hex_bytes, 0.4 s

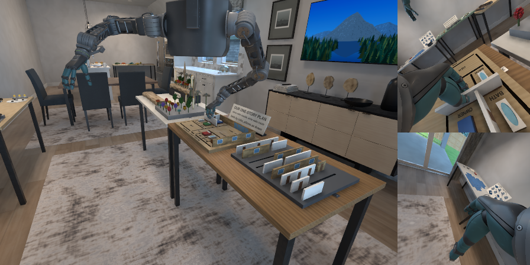R -561 160 988, 0 100 0, -27 0 -96, 96, tips 15 -12 123, 21 106 124, 4 106 125, -13 107 122. L 98 473 1522, -5 100 1, 87 4 48, 3, tips 15 -35 125, 25 -53 126, 6 -54 125, -11 -44 55. Base. Camera 1366, 1 37 93, 100 -2 0

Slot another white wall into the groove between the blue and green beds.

8008008008008008000008008008008008008008008008008008008008138038597F8794802FFF800800800800800800800800800800800800800800800
